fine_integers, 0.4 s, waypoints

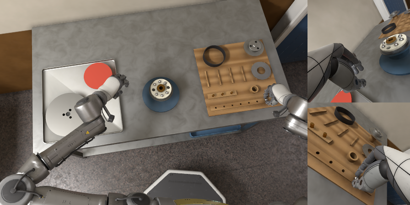R 593 -309 29, 0 0 -100, 96 27 0, 3, tips 16 36 135, 17 64 136, 7 47 80, -10 43 71. L 571 359 114, 31 -16 -94, -84 43 -34, 22, tips 15 -32 134, 25 -70 136, 6 -69 136, -11 -70 131. Base. Camera 198 177 1138, 29 4 -95, 7 -100 -2
59281,-30904,2933,-18970,-25017,0,276,1617,3636,13460,1714,6352,13617,684,4711,8031,-1049,4345,7090,57084,35851,11383,-15236,24985,-4406,2168,1542,-3157,13428,2470,-6956,13563,642,-6934,13565,-1123,-7041,13129,0,0,0

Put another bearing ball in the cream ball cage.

59281,-30904,3733,-19063,-24939,-63,0,1724,4440,13195,1814,5652,13317,684,4711,7631,-1049,4345,6790,57114,35866,11380,-15237,24988,-4411,2163,1498,-3143,13427,2476,-6900,13571,644,-6985,13540,-1126,-7048,13133,7,29,-3
